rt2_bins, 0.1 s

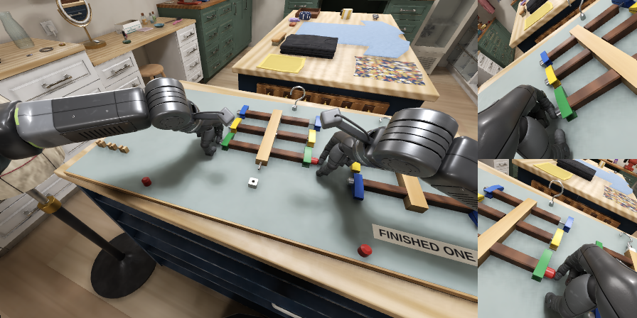R 499 -134 32, 6 29 -96, 98 -21 0, 11, tips 15 28 124, 15 66 126, 6 43 74, -10 40 66, -21 39 59. L 550 141 16, 0 -6 -100, -99 16 -1, 8, tips 18 -31 107, 17 -64 108, 7 -44 74, -10 -40 66, -22 -39 59. Base. Camera 159 12 389, 69 11 -72, 14 -99 -2

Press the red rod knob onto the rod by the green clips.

0 128 125 128 128 128 128 234 128 128 128 128 128 128 128 128 128 128 128 128 128 128 128 129 131 128 128 128 128 238 128 128 128 128 128 128 128 128 128 128 128 128 128 128 128 128 128 128
